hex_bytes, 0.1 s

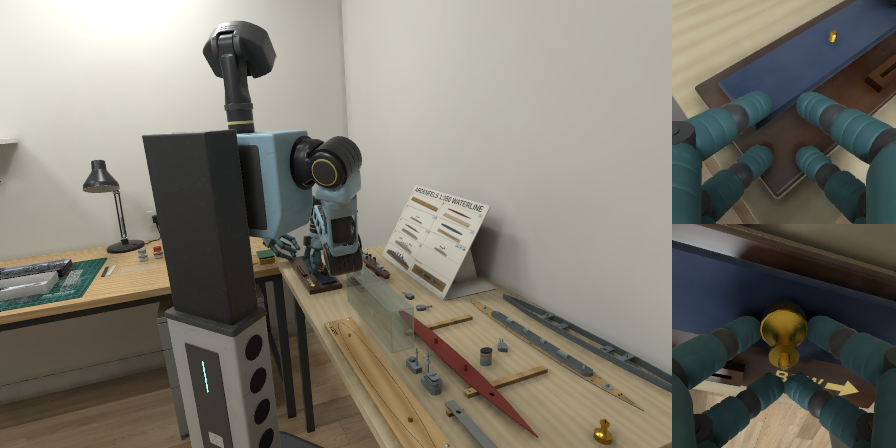R -94 496 1229, -10 99 -7, 58 0 -82, 24, tips 19 -20 130, 19 20 131, -19 8 127, -19 -8 127. L -194 491 1414, 77 57 -29, -35 0 -94, 13, tips 19 15 131, 19 -15 131, -19 -15 132, -19 15 131. Base. Camera 537, -2 27 96, 100 6 0

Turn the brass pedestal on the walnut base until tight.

800800800800800800A738008008008008177FF80081980B8007DB80A800800800800800800E10800800800800800800800800800800800800800800800
